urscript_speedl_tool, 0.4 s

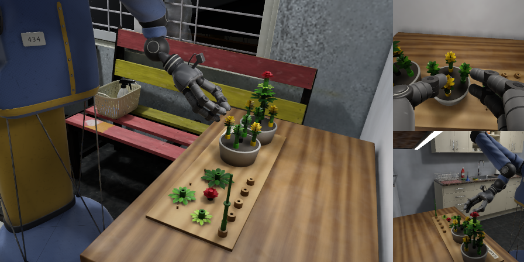R 103 401 918, 77 53 -36, -42 0 -91, 38, tips 0 -31 176, 15 29 178, -15 29 178. Base. Camera 571, 4 46 89, 100 -8 0

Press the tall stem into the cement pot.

speedl(in_tool([0.031, 0.211, 0.032, -0.09, 0.26, 0.05]), a=5)
rq_move(210)
set_thumb([0.000, 0.007, 0.001])
set_index([0.000, -0.006, 0.000])
set_middle([0.000, -0.005, 0.000])
set_base([0.000, 0.000, 0.000])
